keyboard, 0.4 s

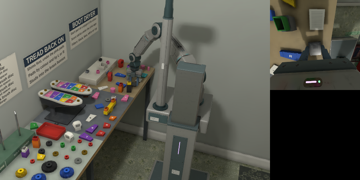R 27 1151 1977, 0 100 0, 96 0 -27, 41. Base. Camera 1174, 2 52 85, 100 -3 0

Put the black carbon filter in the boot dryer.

> d7 r59 w25 e17 x5
